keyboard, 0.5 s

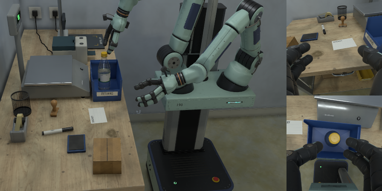R -130 710 1605, -34 94 1, -18 -7 98, 48, tips 0 -37 176, 15 35 178, -15 32 178. L 31 819 1347, -91 39 -11, -11 4 99, 105, tips 0 65 176, 15 -63 178, -15 -63 178. Camera 965, 3 52 85, 100 -6 0

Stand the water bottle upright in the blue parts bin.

R> d16 r65 z32 thumb 0 -11 0 index 0 12 0 middle 0 12 0
